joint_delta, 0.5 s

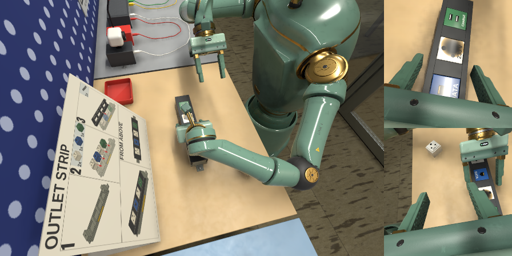R joints 102 9 -62 100 -113 83 -27, 467 143 188, -4 74 -67, 100 5 0, 62. L joints 70 53 -41 96 -101 98 -87, 557 213 38, 0 -74 -68, -100 0 0, 76. Torso joints 157. Base. Camera 641 589 611, -13 -53 -84, -97 22 1

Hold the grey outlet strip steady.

L495499499499500494498460
